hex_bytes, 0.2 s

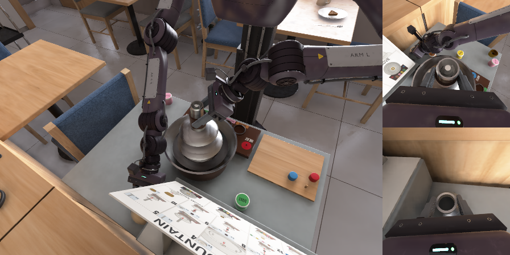R -217 656 196, -26 64 -73, -94 -1 33, 51. L -20 456 398, -71 70 1, 1 0 100, 50. Base. Camera 1455, -6 79 62, 100 8 0

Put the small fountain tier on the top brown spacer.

8B68127418408037C5A4780F7FB7F48077FD8036B7800800800
